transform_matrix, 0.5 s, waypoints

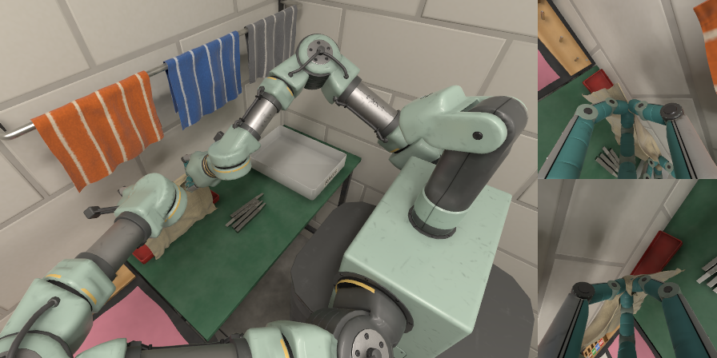R 574 70 1072, 74 0 -67, -67 0 -74, 1, tips 0 -8 143, 8 4 143, -8 4 143. L 575 240 1097, 74 -1 -67, 67 0 74, 0, tips 0 9 144, 5 -3 142, -5 -3 141. Base. Camera 49 362 1625, 45 -53 -72, -78 -62 -3
right matrix: -0.001 -0.668 0.744 0.574 -1.000 -0.003 -0.004 0.070 0.005 -0.744 -0.668 1.072; gripper: 0.001; thumb: 0.000 -0.008 0.143; index: 0.008 0.004 0.143; middle: -0.008 0.004 0.143
left matrix: 0.003 0.668 0.744 0.575 1.000 0.004 -0.008 0.240 -0.009 0.744 -0.668 1.097; gripper: 0.000; thumb: 0.000 0.009 0.144; index: 0.005 -0.003 0.142; middle: -0.005 -0.003 0.141
base: 0.000 0.000 0.000

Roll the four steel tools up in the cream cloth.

right matrix: -0.001 -0.667 0.745 0.574 -1.000 -0.003 -0.004 0.069 0.005 -0.745 -0.667 1.072; gripper: 0.027; thumb: 0.000 0.014 0.127; index: -0.022 -0.012 0.116; middle: 0.021 -0.012 0.116
left matrix: 0.003 0.668 0.744 0.575 1.000 0.005 -0.008 0.239 -0.009 0.744 -0.668 1.096; gripper: 0.027; thumb: 0.000 -0.014 0.127; index: -0.022 0.012 0.117; middle: 0.021 0.012 0.117
